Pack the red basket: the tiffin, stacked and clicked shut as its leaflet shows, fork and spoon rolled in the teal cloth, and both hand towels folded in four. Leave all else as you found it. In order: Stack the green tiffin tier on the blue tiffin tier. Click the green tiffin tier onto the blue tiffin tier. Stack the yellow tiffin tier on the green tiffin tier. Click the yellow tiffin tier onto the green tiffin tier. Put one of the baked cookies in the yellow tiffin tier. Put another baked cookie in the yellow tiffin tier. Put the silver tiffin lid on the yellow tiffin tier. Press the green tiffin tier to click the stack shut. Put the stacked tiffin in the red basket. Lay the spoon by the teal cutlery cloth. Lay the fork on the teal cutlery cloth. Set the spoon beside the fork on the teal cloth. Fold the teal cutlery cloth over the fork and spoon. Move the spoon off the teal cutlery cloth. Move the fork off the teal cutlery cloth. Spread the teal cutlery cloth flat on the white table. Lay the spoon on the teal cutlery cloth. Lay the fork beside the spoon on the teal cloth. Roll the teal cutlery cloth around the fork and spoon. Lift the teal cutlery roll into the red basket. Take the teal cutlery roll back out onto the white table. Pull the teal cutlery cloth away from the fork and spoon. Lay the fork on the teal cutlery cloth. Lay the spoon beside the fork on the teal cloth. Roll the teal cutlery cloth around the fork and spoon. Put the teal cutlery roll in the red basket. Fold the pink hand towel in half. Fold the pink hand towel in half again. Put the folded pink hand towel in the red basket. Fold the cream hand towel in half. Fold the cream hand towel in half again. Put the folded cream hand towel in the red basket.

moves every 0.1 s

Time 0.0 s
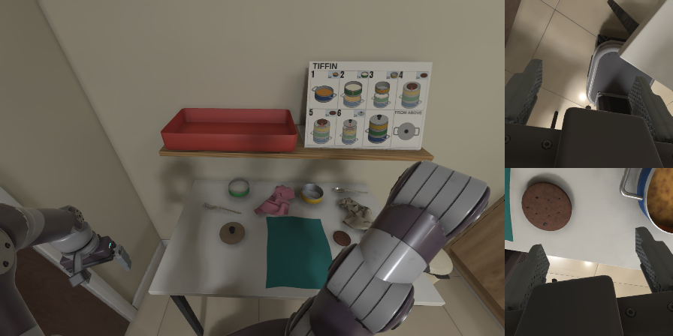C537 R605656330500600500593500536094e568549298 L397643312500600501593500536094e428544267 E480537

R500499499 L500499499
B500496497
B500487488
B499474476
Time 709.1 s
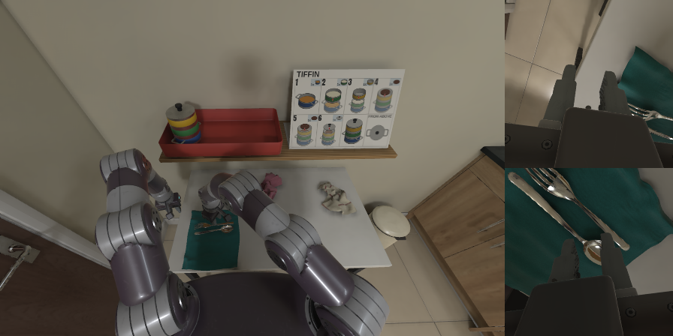C548 R459703350496600503549500587026e495595315 L409703363497599511596500527029e425585325 E500548

R514497508501518502500 L508498500501503500500
R513499507502517502500 L508499500501504500500
R512499508502517501500 L509500499501504501500
R512499508502518501500 L510500499501504501500
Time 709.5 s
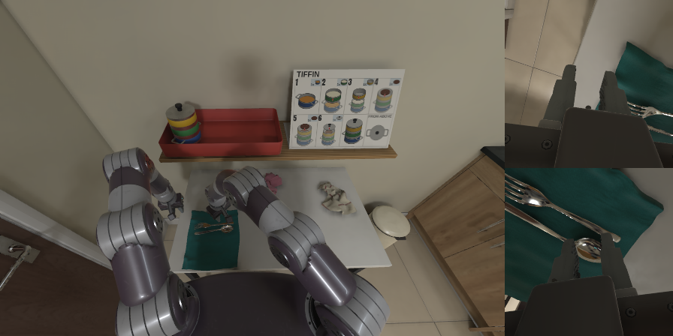C548 R464702354495600506570499572026e498593317 L412703363497599513598500522029e427585325 E500548

R512499508502518501500 L511500499501504500500
R513500507503517501500 L512500500501504500500
R512500508503517501503 L512500500501504500500
R512500508502518502500 L513500499501505500500
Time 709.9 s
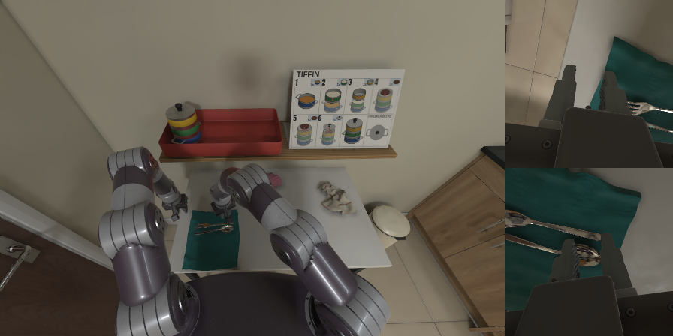C548 R469703358496599511586498551029e500592318 L417703363498599514599500516029e429585326 E500548

R512500508502518502500 L514501499501505500500
R513501508502517501500 L514501499502504500500
R513501508503517501500 L514501500502504500500
R512502508503518501500 L515501499501504500500
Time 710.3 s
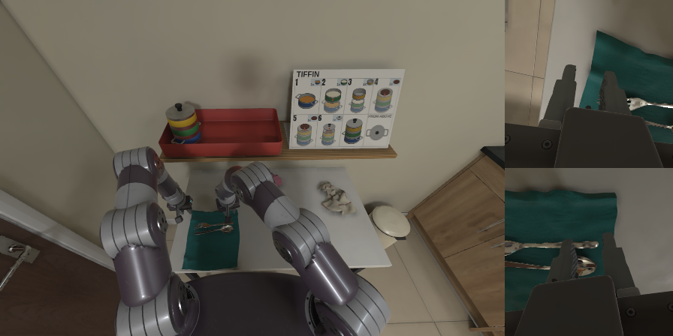C548 R473703361497599514595499531029e502592320 L422704363498599516599500510029e432585326 E500548

R511502508502517501500 L515501500501504500500
R509502507502514501500 L513501500501503500500
R508502504502510501500 L510500500501503500500
R505501502501505501500 L506499499
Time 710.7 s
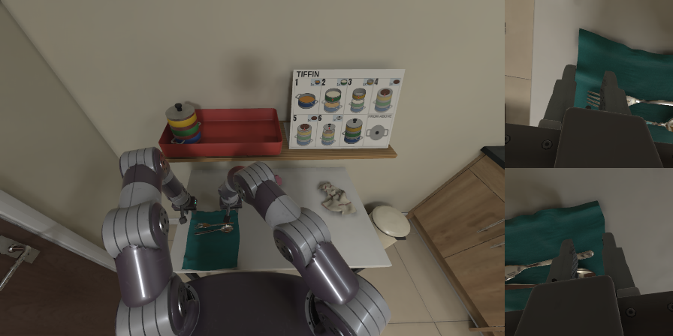C548 R477705364498598517599500510029e503593321 L427705363499598517600500505029e435585327 E500548

hold
L501499499
hold
hold
R500501501499501500500 L501501501499500500500
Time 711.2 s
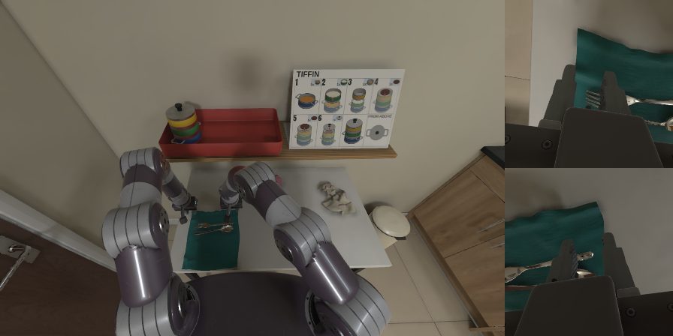C548 R477705365498598517600500509029e504593321 L427705364499598518600500505029e435585327 E500548

R499504503499501500497 L501503504498500500500
R499508506498501500500 L502507508497500501500
R498510508497500500500 L502509509497499501497
R498512507496500500500 L502511509496499501500
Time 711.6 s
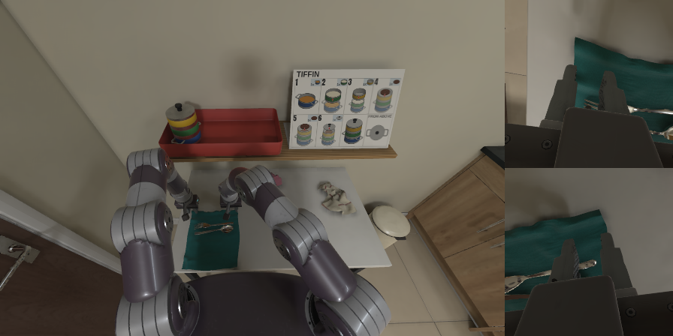C548 R476708367499599514600500508026e504598323 L428708366499599513600501505027e436589330 E500548

R499512506496501500500 L501511508496500501497
R500513505497501500500 L501511506497500501500
R500513504497501500497 L501512505497500500500
R500513504498500500500 L501513504497500500500
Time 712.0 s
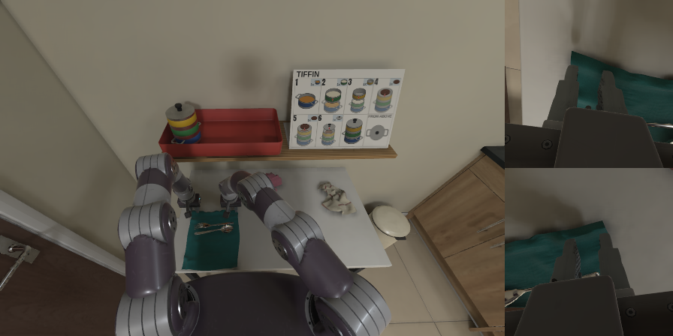C548 R475715370500600508600500507023e504607325 L428714370498600507600501506024e437595333 E500548

R500513503498500500500 L501513503498500500500
R500512501498500500500 L501511502499500500500
R501508500 L501507501499500499500
R501504499 L501503500
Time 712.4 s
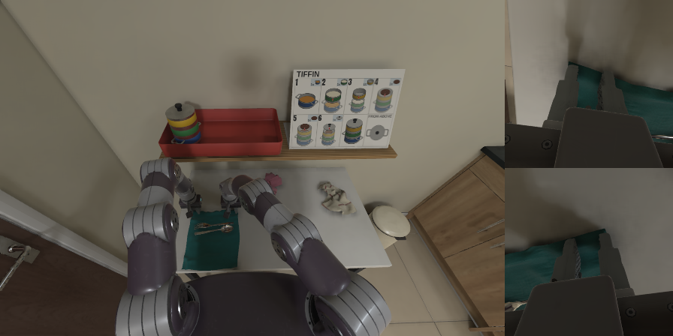C548 R475719371500600505600500507023e505615325 L428718371499600505600501506024e437601334 E500548

hold
hold
hold
R501500499 L500499499
R501501499 L500500499
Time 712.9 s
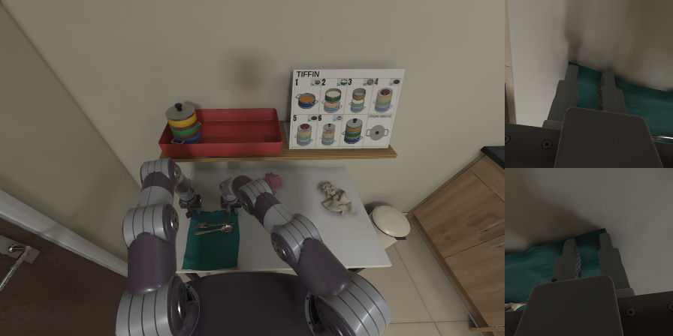C548 R475720371500600506600500507023e505615325 L428719371499600505600501505024e437602334 E500548

R501502499 L501501499
R501502499 L501502499
R501502499 L501502499
R501502499 L501502499
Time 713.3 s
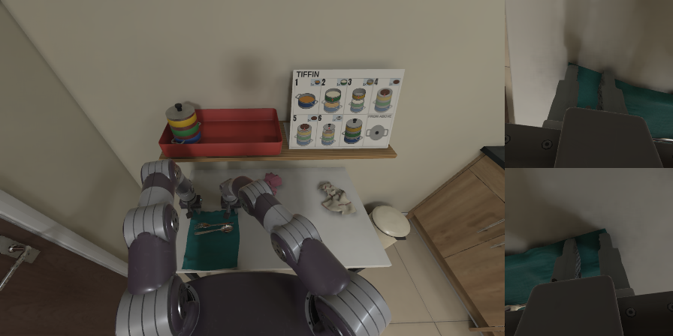C548 R475720371500600506600500507023e505616326 L427720371499600505600501505024e437603334 E500548

R500502499500500500495 L501502499500500500494
R499502499 L502502499
R498502499500500500494 L504502499500500501493
R497502499 L505502499
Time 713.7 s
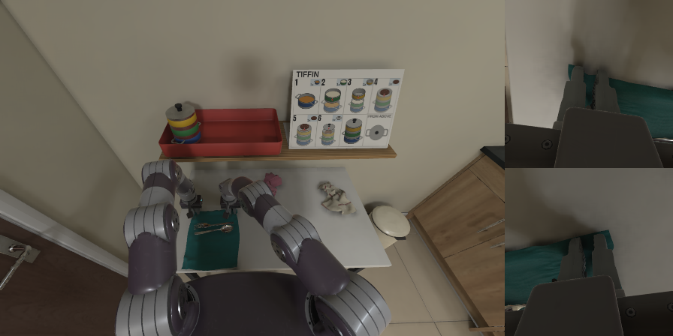C548 R475720371500600506600500507012e505617326 L428720372499600505600501506013e437603335 E500548

R497502499500500500494 L505502499500500500494
R496502499500500500494 L505502499500500500494
R497502499500500500495 L505502499500500500495
hold
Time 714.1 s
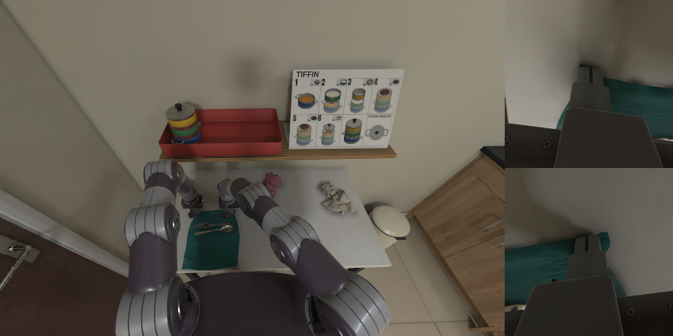C548 R473720371500600505600499507001e504619325 L430720372499600505600501505002e438603335 E500548

hold
L501502498
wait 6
R500499499501500502500 L501499498501500500500
R500495499502500503500 L501495497502499500500
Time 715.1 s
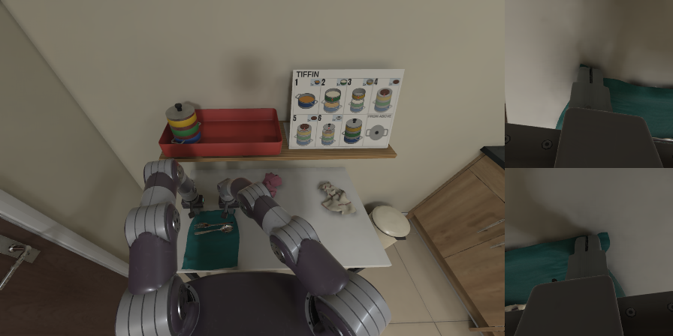C548 R473720371499600505600500507001e504618325 L430720372499600505600501505001e438602335 E500548

R500489499503500505500 L502489497504499501500
R501484498504500506500 L502484496506499501500
R501483495505500506500 L502483494507500502500
R501485493506500505500 L501484493508500502500
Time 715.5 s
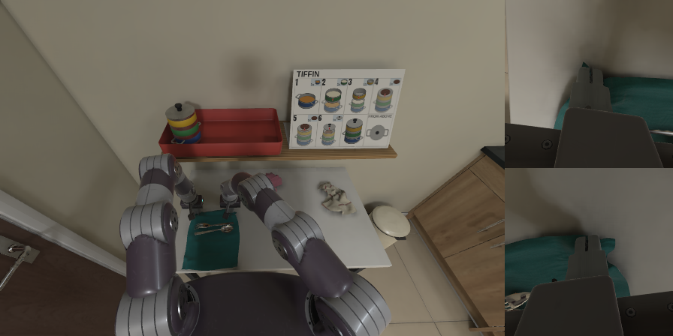C548 R473715370492599511599507507001e505607325 L430715370497599513600502507001e439595333 E500548

R500486491507500505500 L501486492508500502500
R500487490507499505500 L502488491508500501500
R500488489507499506500 L502489490508500502500
R501490488506500506500 L502489488509500502500
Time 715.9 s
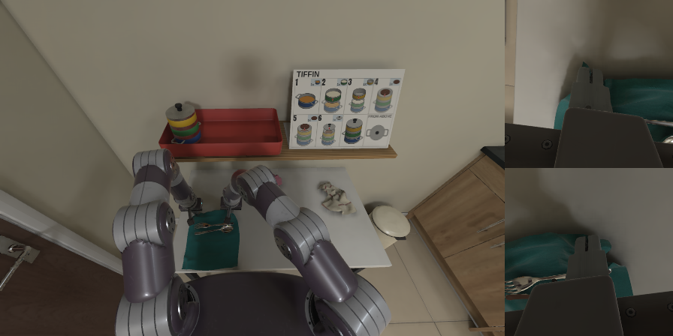C548 R473710367484597521599514508001e505597323 L431710367495597525600504507001e439589330 E500548

R501492488506500505500 L501491488508499502500
R503494490506500504500 L501493489508499502500
R501495489506500505500 L501495489508500502500
R499496487506500506500 L502496487508500502500
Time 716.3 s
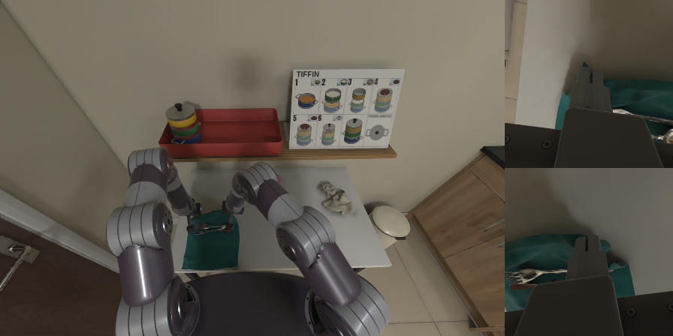C548 R473708363479593529598519509001e505592321 L431707363492593535599506508001e439586328 E500548

R499496485506499507500 L502496486509500502500
R500497484507499507500 L502497485509500503500
R501498485507500507500 L502498486509500503500
R502501486507500507500 L502501486509500503500
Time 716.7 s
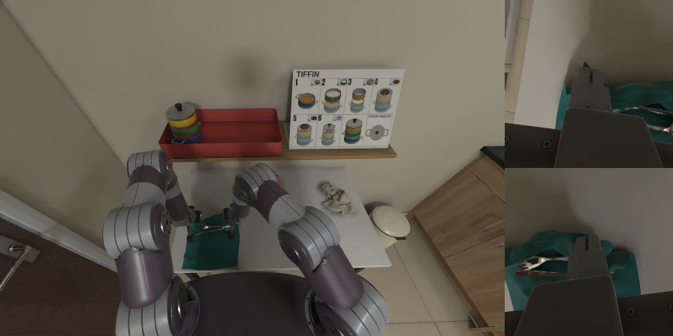C548 R473707357469587538595528512001e505591318 L431706357488587547599509509001e439587327 E500548

R501503486507500507500 L502503486509500502500
R501504486506499507500 L502504486509500502500
R501505487506499507500 L501505486508500503500
R502507488506500506500 L501506488508500503500
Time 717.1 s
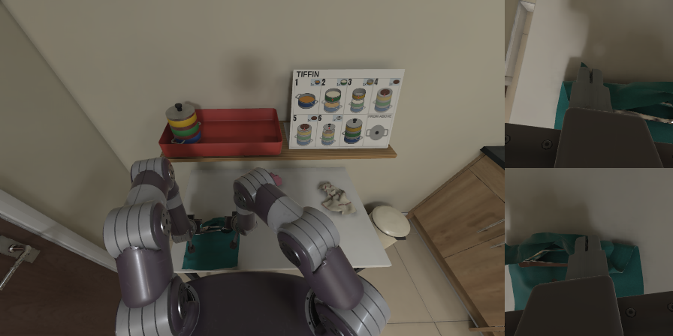C548 R473708352461581545592535516001e504594317 L432708352486581557599510510001e438594326 E500548

R502508489505500505500 L501506490507500502500
R501507492504500504500 L501506491506499502500
R500504495502499503500 L501504494
R501502497501499502500 L502502497502500501500
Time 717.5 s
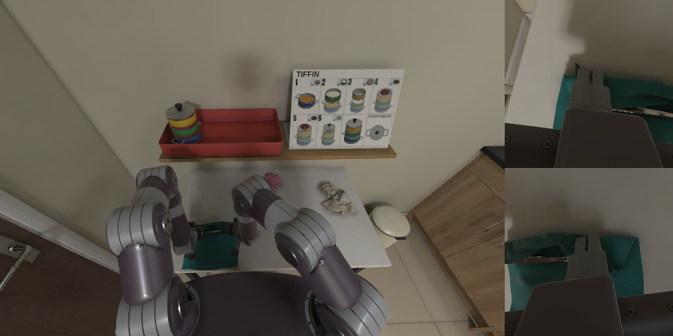C548 R474712348456575550590541518001e503600316 L432711348483575564598513512001e438601326 E500548

Re492501510
Re491500509 L501499499
Re491500509
Re491499509
Re491499509
R500499500
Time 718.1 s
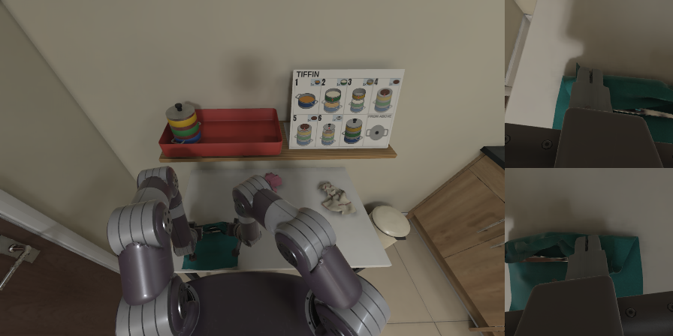C548 R474712348455574550589541519001e503600316 L432711348483574565598513511001e438602326 E500548

Re491501509
Re491501509
Re491501509
Re491501509
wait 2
R501498498 L500498498
R501497497500501500510 L500497497500500500510
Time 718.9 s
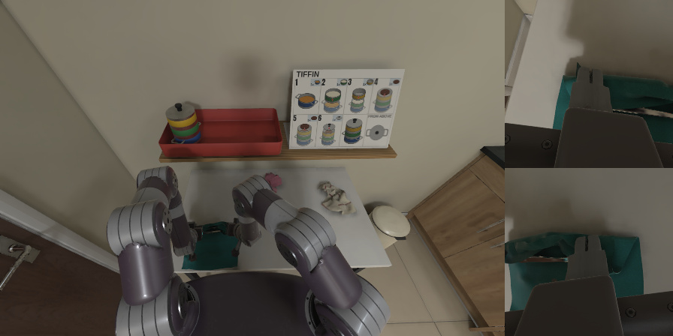C548 R474712348455574550589541519001e503600316 L432711347483574564598513511001e438602326 E500548

R501497496500500500506 L501496496500500500506
R501497495500500500510 L501496496500500500510
R501497496 L501497496
R500497496499500500505 L501497496500500500506
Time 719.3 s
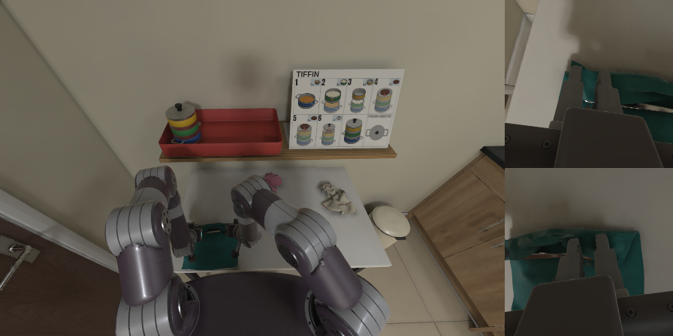C548 R474711347456574550589541518016e502599315 L432710346483575564598513511017e437601326 E500548

R500496494498500499500 L501496494498500500500
R501494492496500498500 L501495492496499499500
R501492491495499497500 L501492491494499499500
R501490490494499496500 L501489491492500499500
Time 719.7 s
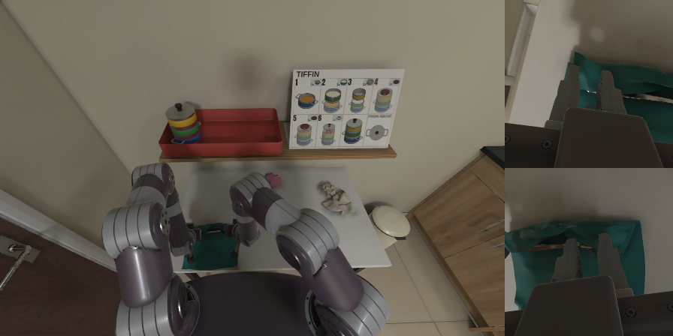C548 R474708344458579545591539516022e502595314 L432707343483579559599512511022e437597325 E500548

R501489491493500494500 L501489492491500498500
R501489492492500493503 L500489492490500497503
R502489493491500493500 L500489493489500497500
R502489494491500493500 L500489494489500498500
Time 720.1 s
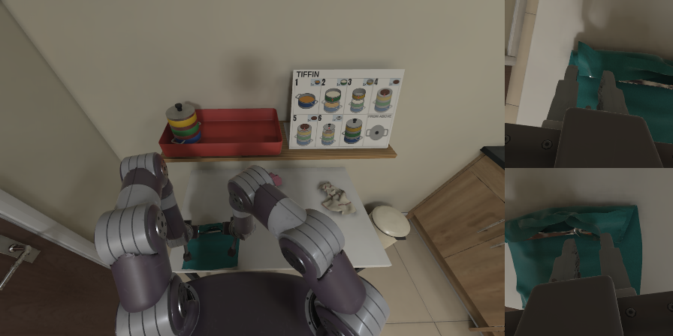C548 R474705341465586537594533513025e502587312 L432703340486586549599510510025e437586324 E500548

R502488495492500492500 L501488495489500498500
R503488495492500492500 L501488495490500498500
R502489496493500494500 L500489496492500498500
R502492497495500496500 L500492497494500498500
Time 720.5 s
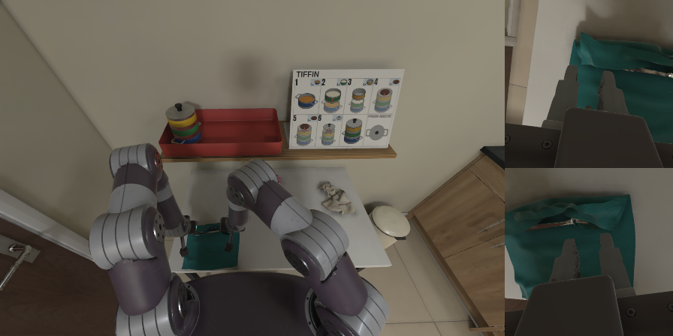C548 R475700339475593526597523509025e502580311 L432699338490593535599508508025e437577321 E500548

L501495499496500499500
R501498499 L501498500
hold
hold
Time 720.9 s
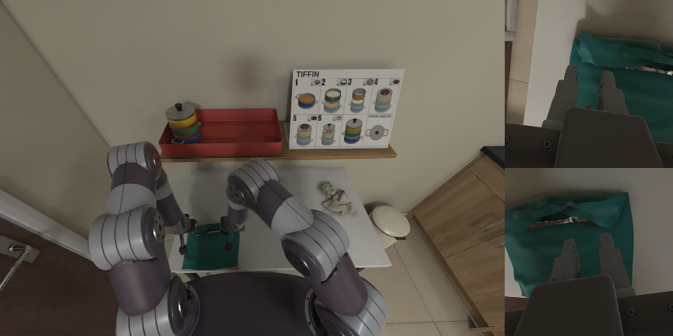C548 R475699339476594525597523509025e503579310 L432698338490594533599507508025e437575321 E500548

R499499505498500498504 L501499504498500499504e503499496
R498499511497500497513 L501500509496500499513e504498497
R498500514496500496500e502502502 L502500512495500498500e503498502
R499500518496500494500 L503499514494500498500
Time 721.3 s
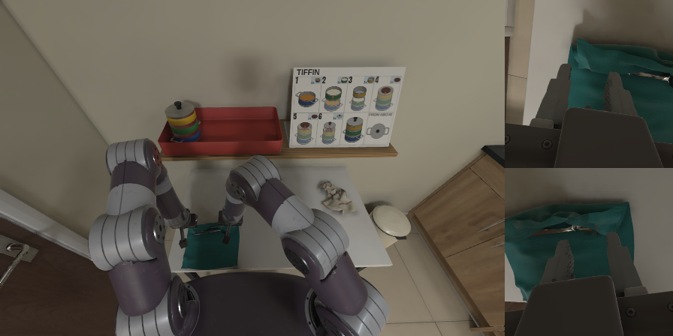C548 R474697343479595521598519508038e503578311 L432696342492596528599506508038e438573320 E500548

R500501517495500494509 L503501515493500498509
R497500519494499494500 L503501518492500498500
R497501521493499494508 L503502520491500497508
R498504522493500494500 L503504522491500497500
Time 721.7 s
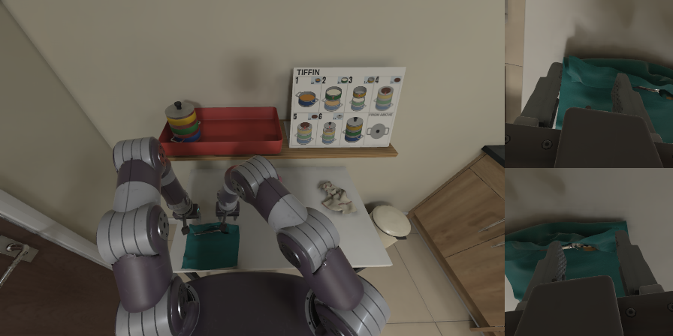C548 R472698351489599513599510508055e503582316 L433697349496598517600503508055e440574323 E500548

R498507521494501494507 L503507522491501498508
R498511521494500494500 L504510521492501499500
R499513519494500494504 L504512519493500499503
R500513515495500496500 L503511516494500498500
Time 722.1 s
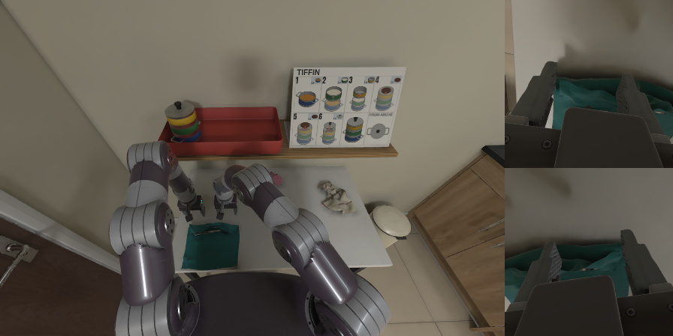C548 R471702359498600503600502507066e502594321 L434702358499600504600501507066e441581328 E500548

R500509510497500497500 L502508511496500499500
R500504504 L501504505498500499500
R501500500
L501498499
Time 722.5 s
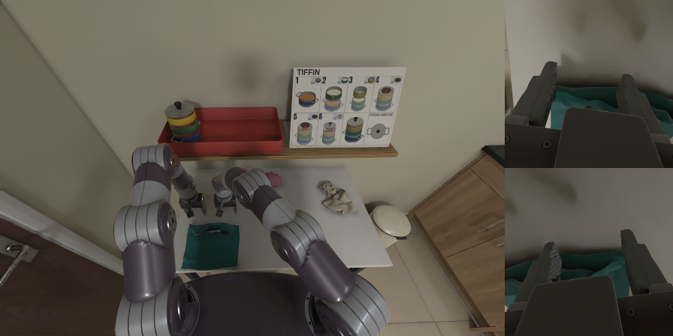C548 R471705362500600500600500507066e502600322 L435704361500600500600500507066e441585330 E500548

hold
hold
R500500499500500500497 L501500499500500501497
R500502499 L501502499
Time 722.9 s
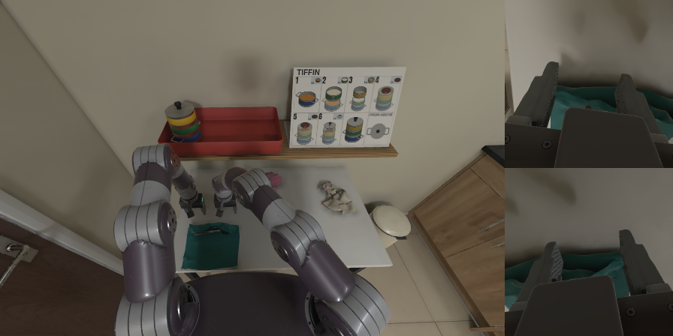C548 R471705362500600500600500507063e502600322 L435704361500600500600500507063e441585330 E500548

R499505498500500500492 L501506498500500500492
R498509497 L501509497500500500500
R497511495500500501497 L501512496
R498512494 L501512494
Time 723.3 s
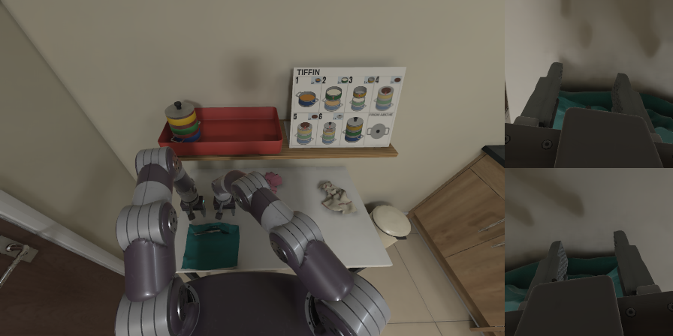C548 R470710361500600499600500507051e501604322 L435709361500600500600500507055e441588331 E500548

R499512492 L501511492
R500509491 L501509489
R500506489 L501506488500500500497
R501502488 L501502487
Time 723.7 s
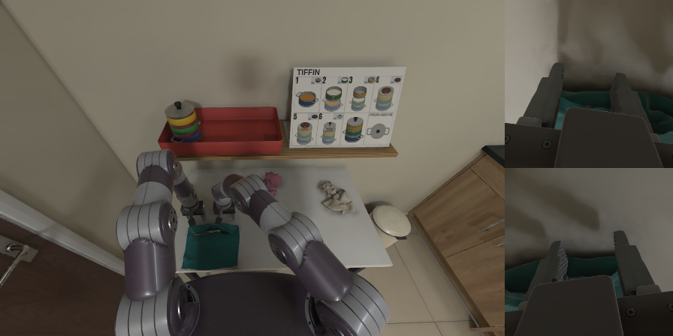C548 R469714357500600500600500507051e500605321 L435713356500600500600500507052e440591332 E500548

R501500486 L501499485
R501499485 L501498484
R501498485 L502498484
R502499484 L502498484
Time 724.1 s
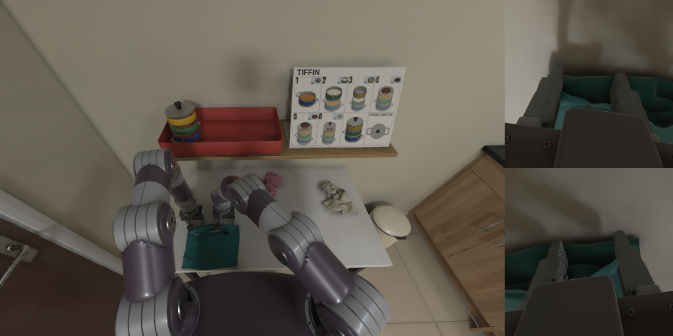C548 R470713352500600500600500507051e499602319 L435713350500600500600500507052e440589330 E500548

R502499484 L502499484
R502499485501500501500 L502499484
R501498485 L502499484501500501500
R501499484 L502499484
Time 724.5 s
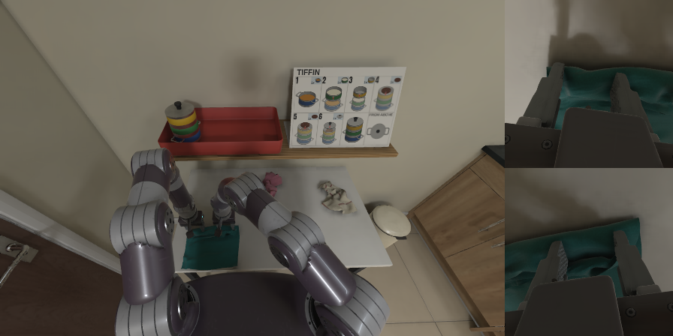C548 R470713345499600501600501507051e498599317 L436712344499600501600501507052e440588329 E500548

R502499484501500501500 L502499485501500500500
R502500485 L501499486502500500500
R501500485501500501500 L501500485
R501500485 L502500484501500501500
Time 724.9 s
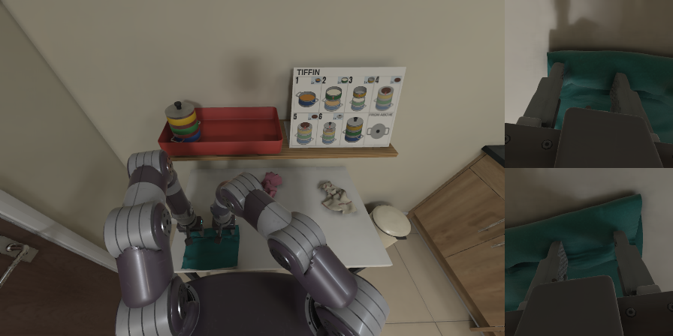C548 R470714340498600502600502507051e496596315 L436713339500600503600500507052e439587327 E500548

R501500485501500501500 L502500484501500501500
R502501485 L502501485
R501501486501500502500 L502501485501500501500
R501501488 L501501488
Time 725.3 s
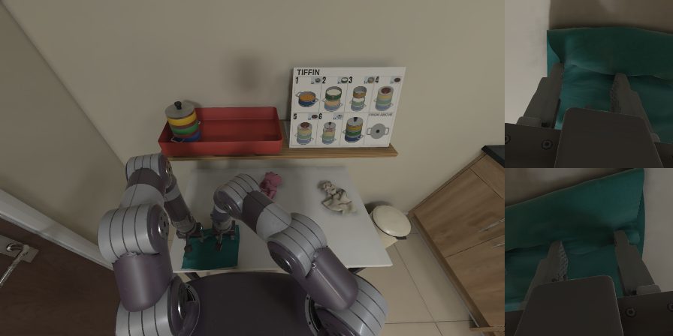C548 R471715334496600504600504507051e495594312 L437714332499600504600501507052e439587324 E500548

R501501491 L501501491
R501500495 Le506505468
Le507504468
L501499499e507504468
Le507504468
hold
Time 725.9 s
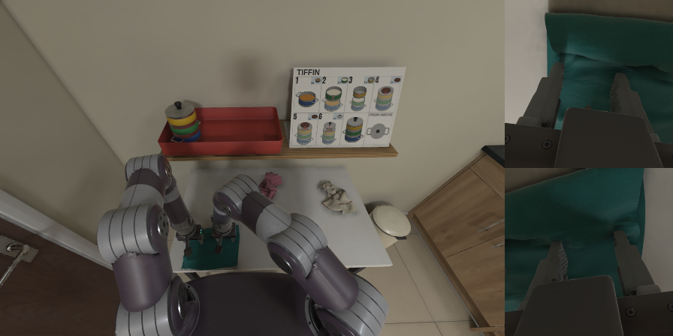C548 R471715332496600504600504507051e494594311 L437714331499600504600501507052e439588324 E500548

hold
R501494497500500500496 L500495496500500500496
R502489494499500499487 L500490494500500500487
R503486489 L499486490
